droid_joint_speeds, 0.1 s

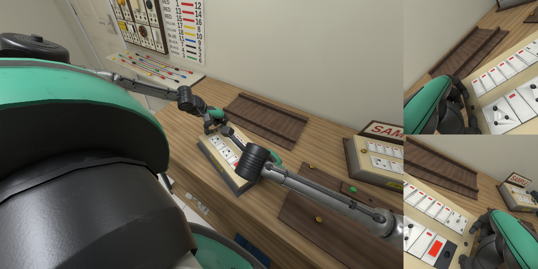R joints 71 3 -98 102 30 -96 114, 375 132 68, 2 11 -99, 98 -19 0, 28, tips 15 17 124, 15 77 125, 6 44 75, -10 40 66, -21 39 60. L joints 27 92 -55 116 60 -24 32, 420 353 49, 0 -9 -100, -98 19 -2, 20, tips 16 -22 105, 17 -72 107, 6 -43 74, -10 -40 66, -22 -39 60. Torso joints 334. Base. Head 47 47. Camera 87 57 539, 42 50 -75, 73 -68 -4

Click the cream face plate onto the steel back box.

[-0.01, 0.02, -0.01, 0.00, -0.01, 0.02, 0.00, 0.71, 0.000, 0.000, 0.000, 0.000, 0.000, 0.000, 0.000, 0.000, 0.000, 0.000, 0.000, 0.000, 0.000, 0.000, 0.000, 0.00, -0.02, 0.01, -0.03, 0.05, -0.01, -0.05, 0.79, 0.000, 0.000, 0.000, 0.000, 0.000, 0.000, 0.000, 0.000, 0.000, 0.000, 0.000, 0.000, 0.000, 0.000, 0.000, -0.002, 0.000, 0.000, 0.00, 0.00, 0.00]
